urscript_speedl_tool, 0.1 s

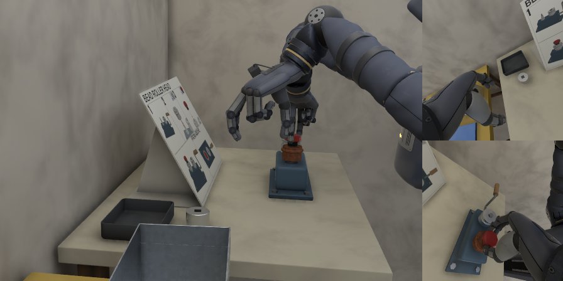R 216 269 1239, 0 100 -1, 35 1 94, 34, tips 16 22 124, 24 71 125, 6 71 125, -10 42 56, -22 42 51. L 96 189 901, 0 100 0, 99 0 13, 75, tips 15 -2 124, 24 -91 126, 6 -92 125, -10 -40 66, -22 -39 60. Camera 1215, 0 22 97, 100 -2 0

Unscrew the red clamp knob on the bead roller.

speedl(in_tool([0.002, -0.003, -0.001, 0.00, -0.01, 0.20]), a=5) # right
rq_move(166) # right
set_thumb([-0.001, -0.068, 0.011]) # right
set_index([0.005, 0.036, 0.005]) # right
set_middle([0.002, 0.036, 0.006]) # right
set_ring([0.000, 0.000, 0.000]) # right
set_little([0.000, 0.000, 0.000]) # right
speedl(in_tool([0.000, 0.000, 0.000, 0.00, 0.00, 0.00]), a=5) # left
rq_move(56) # left
set_thumb([0.000, 0.000, 0.000]) # left
set_index([0.000, 0.000, 0.000]) # left
set_middle([0.000, 0.000, 0.000]) # left
set_ring([0.000, 0.000, 0.000]) # left
set_little([0.000, 0.000, 0.000]) # left
